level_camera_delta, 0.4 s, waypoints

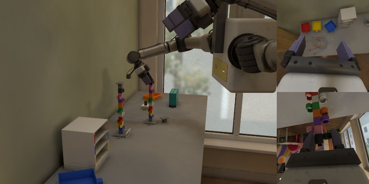R 64 386 1733, 56 81 -15, 25 1 97, 47. L 102 36 829, -76 63 17, 41 26 87, 94. Base. Camera 643, 0 25 97, 100 0 0

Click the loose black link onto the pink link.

R503513498502500503492 B500500500
